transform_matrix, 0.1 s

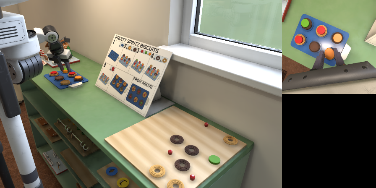R 579 285 91, 33 17 -93, 46 -89 0, 31. Camera -80 -787 560, 69 56 -46, 64 -77 0
matrix: 0.827 0.456 0.330 0.579 0.423 -0.890 0.171 0.285 0.371 -0.001 -0.928 0.091; gripper: 0.031

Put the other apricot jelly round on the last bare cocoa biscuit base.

matrix: 0.783 0.502 0.368 0.578 0.452 -0.865 0.218 0.338 0.428 -0.004 -0.904 0.085; gripper: 0.029
